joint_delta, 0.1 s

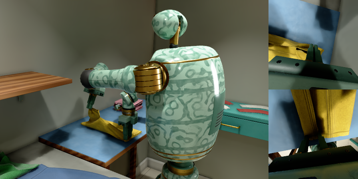R joints 79 3 -103 113 98 -103 -34, 279 44 19, 1 -1 -100, 0 -100 1, 30. L joints 90 -1 -89 64 127 -144 30, 531 47 126, 1 44 -90, 100 -1 0, 2. Torso joints 299. Base. Camera -347 1035 566, 50 -83 -25, -85 -52 4

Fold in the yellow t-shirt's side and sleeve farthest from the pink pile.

R500500500500500500501500 L521507471506526502499498 B500500500
